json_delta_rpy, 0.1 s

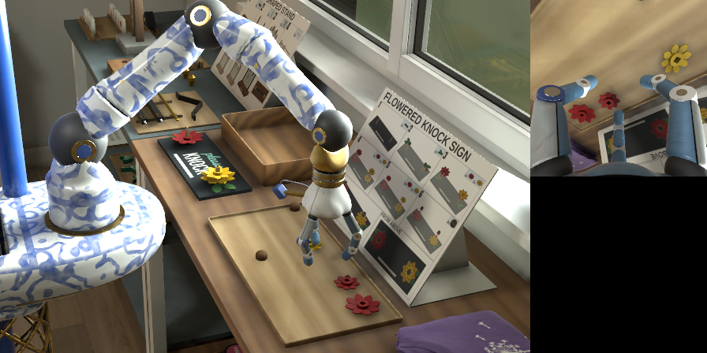R 466 -274 62, -1 1 -100, 90 44 -1, 70, tips 0 -43 147, 37 22 147, -37 22 146. Base. Camera -149 -1531 930, 32 83 -46, 93 -36 2

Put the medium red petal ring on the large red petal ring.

{"arm": {"position": {"x": 3.5, "y": -22.6, "z": -2.7}, "rotation": {"roll": -0.1, "pitch": 0.2, "yaw": 0.4}}}
